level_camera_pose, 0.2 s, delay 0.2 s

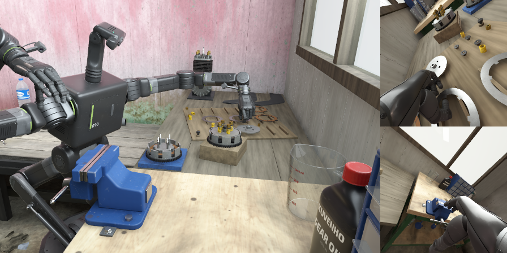R -368 238 821, 30 94 -17, 82 -35 -46, 96, tips 15 -12 123, 21 106 124, 4 106 125, -13 107 122, -28 104 102. L 277 523 1507, 0 100 0, -11 0 99, 17, tips 17 -24 106, 17 -70 108, 7 -43 74, -10 -40 66, -21 -39 60. Base. Camera 541, 1 34 94, 100 -2 0
R408559455530594483582465454096t500500500i500500500m500500500r500500500l500500500 L569631627500600500489500599017t500500500i500500500m500500500r500500500l500500500 B500500500

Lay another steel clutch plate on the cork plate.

L569632627500600500489500599012t501495500i501505500m500500499r500500499
